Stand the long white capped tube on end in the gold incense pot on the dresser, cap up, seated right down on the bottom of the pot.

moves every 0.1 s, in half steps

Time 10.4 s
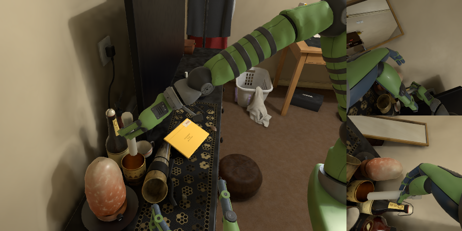C537 R466609375431563535449491415022t515520647i523557644m506559644e601537399 L506595307459488590591498541118t515527641i523390644m506390644e603531237

R502498501
hold
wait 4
R503498503
hold
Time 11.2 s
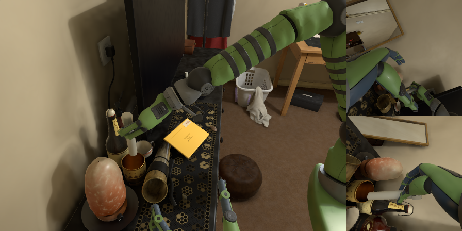C537 R466609375431563535449491415022t515520647i523557644m506559644e601537399 L506595307459488590591498541118t515527641i523390644m506390644e603531237

hold
hold
hold
R503516497496500499500
R503536495490500497500
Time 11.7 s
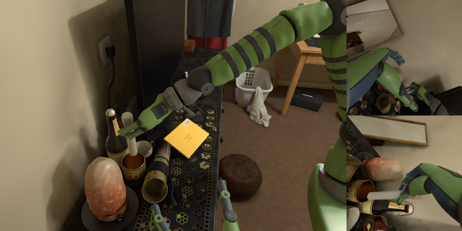C537 R466610375431563535449491415022t515520647i523557644m506559644e601537400 L506595307459488590591498541118t515527641i523390644m506390644e603531237

R502560499483500495500
R501574504480500497500
R500582508482500497500
R500586506
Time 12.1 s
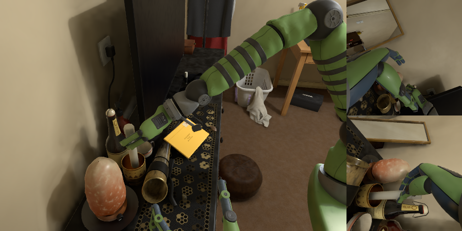C537 R466623375433568528448484416022t515520647i523557644m506559644e596542405 L506595307459488590591498541118t515527641i523390644m506390644e603531237

R501576502494500498500
R502564501
R504548499
R504536501
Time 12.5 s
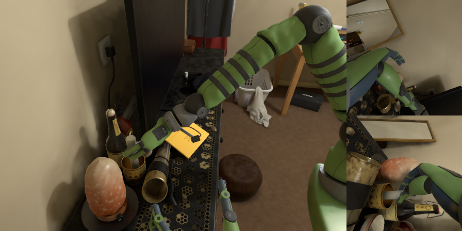C537 R466634375433569527448483416022t515520647i523557644m506559644e591545407 L506595307459488590591498541118t515527641i523390644m506390644e603531237

R504520501
hold
R502502501
hold
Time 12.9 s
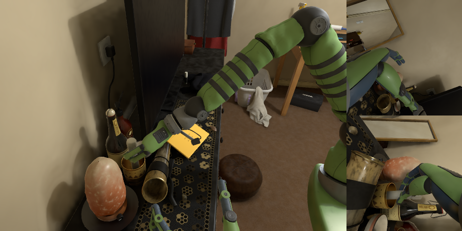C537 R466635375433569527448482416022t515520647i523557644m506559644e590546406 L506595307459488590591498541118t515527641i523390644m506390644e603531237

hold
Rt501517500i498488496
R502500501
R502502501
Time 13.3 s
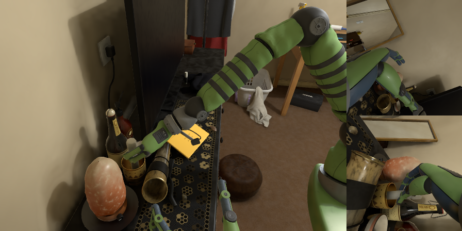C537 R466636375433569527448483416022t515520647i523557645m506559644e590546406 L506595307459488590591498541118t515527641i523390644m506390644e603531237

R502506501
R502510501
R502510501
R502512501
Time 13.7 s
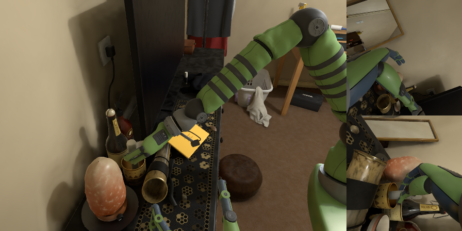C537 R466638375433569527448483416022t515520647i523557645m506559644e589547406 L506595307459488590591498541118t515527641i523390644m506390644e603531237

R502510501
R502510501
R502498501t501518500i498487495m500491496
Rt502522499i498485494m500490495
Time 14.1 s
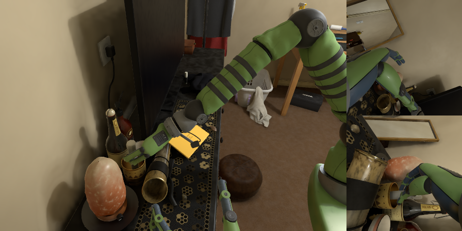C537 R466638375433569527448482416022t514521647i523556644m506559644e589547406 L506595307459488590591498541118t515527641i523390644m506390644e603531237

hold
hold
hold
hold
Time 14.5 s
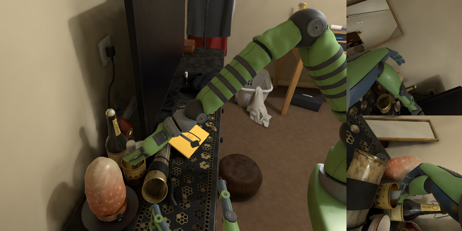C537 R466638375433569527448482416021t515521647i523556644m506559644e589547406 L506595307459488590591498541118t515527641i523390644m506390644e603531237

Rt502520500i497486495m500491496
R504498501t501510500i499493497m500495498
Rt500499500i501500500m499500500
Ri500501500m500501500
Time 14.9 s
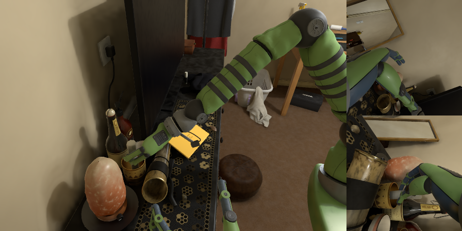C537 R466638375433569527448482416024t515519647i524558645m505560645e589547406 L506595307459488590591498541118t515527641i523390644m506390644e603531237

Rt500498500i500501500m500501500
Rt500498500i499502499m500502499
Rt500497500i500503499m500503499
Rt500491499i500512499m500509499
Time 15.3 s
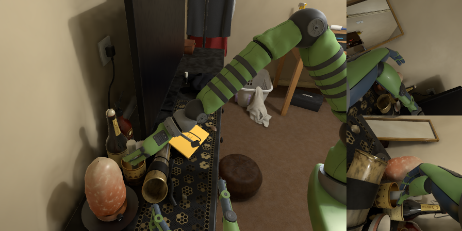C537 R466638375433569527448483416031t515516647i523561644m505563644e589547406 L506595307459488590591498541118t515527641i523390644m506390644e603531237

Rt500487499i500516500m501513500
Rm501511500
Rt500495500
Rm500502500
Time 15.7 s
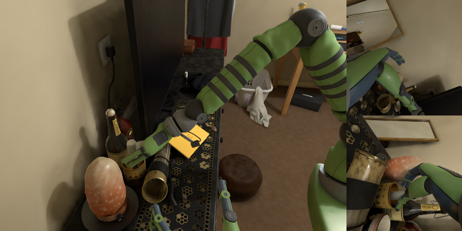C537 R466638375433569527448483416055t515505646i523575644m506575644e589547406 L506595307459488590591498541118t515527641i523390644m506390644e603531237

Rt500501500
R509494496
R521488491
R539476484
R558464476
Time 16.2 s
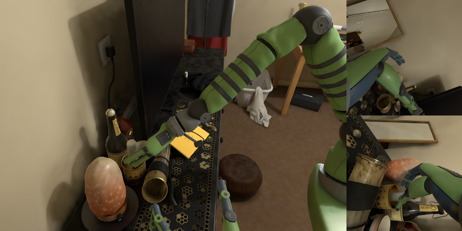C537 R468637374433569527448483416055t515506646i523576644m506576644e591545405 L506595307459488590591498541118t515527641i523390644m506390644e603531237

R574452472
R583444468
R588438465
R590432466
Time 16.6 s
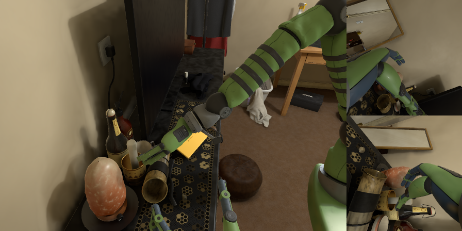C537 R480629369433569527448482416055t515506646i523576644m506576644e603537402 L506595307459488590591498541118t515527641i523390644m506390644e603531237

R583436468
R571442473
R551460480
R530476489
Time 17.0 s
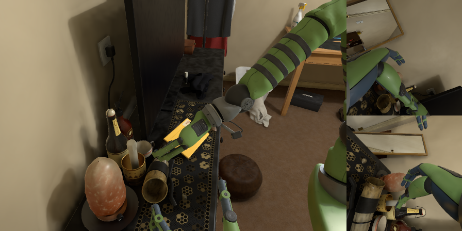C537 R493619364433569527448482416055t515506646i523576644m506576644e616531400 L506595307459488590591498541118t515527641i523390644m506390644e603531237

hold
hold
hold
hold
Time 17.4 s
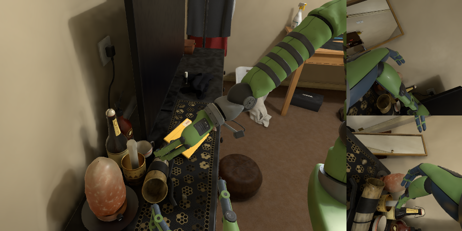C537 R494618364433569527448482416055t515506646i523576644m506576644e617530399 L506595307459488590591498541118t515527641i523390644m506390644e603531237

hold
hold
hold
hold
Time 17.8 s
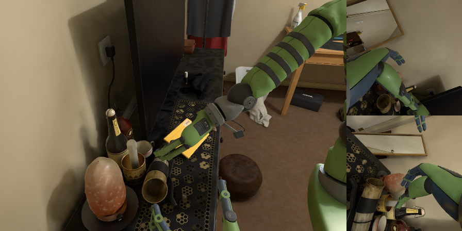C537 R494618364433569527448483416055t515506646i523576644m506576644e617530399 L506595307459488590591498541118t515527641i523390644m506390644e603531237

done
